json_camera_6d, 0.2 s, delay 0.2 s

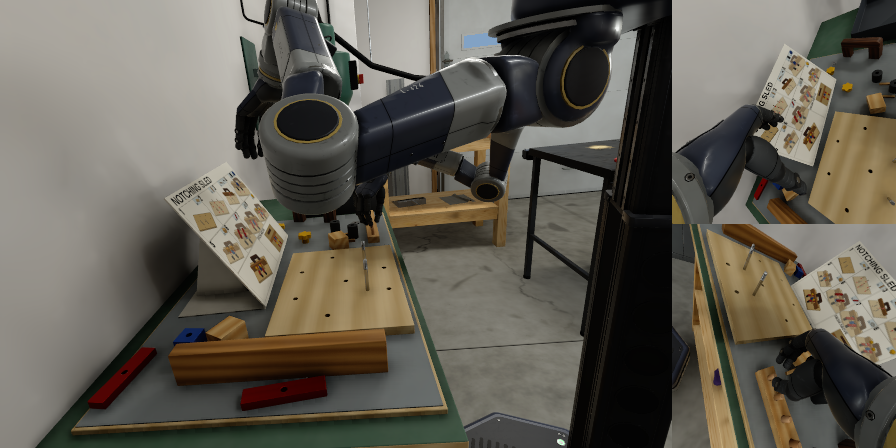R 107 -12 1018, 6 95 29, -73 24 -64, 21, tips 15 29 125, 24 65 125, 7 65 126, -10 40 66, -21 39 60. L -117 -139 674, 11 94 33, 72 16 -68, 96, tips 15 12 123, 21 -106 124, 4 -106 125, -13 -107 122, -28 -104 102. Base. Camera 417, -11 -94 -33
{"right": {"position": [0.107, -0.012, 1.018], "rotation": [0.682, 0.175, -0.710, -0.729, 0.241, -0.641], "gripper": 0.021, "thumb": [0.015, 0.029, 0.125], "index": [0.024, 0.065, 0.125], "middle": [0.007, 0.065, 0.126], "ring": [-0.010, 0.040, 0.066], "little": [-0.021, 0.039, 0.060]}, "left": {"position": [-0.117, -0.139, 0.674], "rotation": [0.688, -0.311, 0.656, 0.718, 0.160, -0.677], "gripper": 0.096, "thumb": [0.015, 0.012, 0.123], "index": [0.021, -0.106, 0.124], "middle": [0.004, -0.106, 0.125], "ring": [-0.013, -0.107, 0.122], "little": [-0.028, -0.104, 0.102]}, "base": [0.000, 0.000, 0.000]}

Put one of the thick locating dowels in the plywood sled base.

{"right": {"position": [0.107, 0.001, 1.025], "rotation": [0.683, 0.180, -0.708, -0.728, 0.248, -0.639], "gripper": 0.020, "thumb": [0.015, 0.030, 0.125], "index": [0.024, 0.063, 0.126], "middle": [0.007, 0.063, 0.126], "ring": [-0.010, 0.040, 0.066], "little": [-0.021, 0.039, 0.060]}, "left": {"position": [-0.117, -0.139, 0.674], "rotation": [0.688, -0.310, 0.656, 0.718, 0.161, -0.677], "gripper": 0.096, "thumb": [0.015, 0.012, 0.123], "index": [0.021, -0.106, 0.124], "middle": [0.004, -0.106, 0.125], "ring": [-0.013, -0.107, 0.122], "little": [-0.028, -0.104, 0.102]}, "base": [0.000, 0.000, 0.000]}
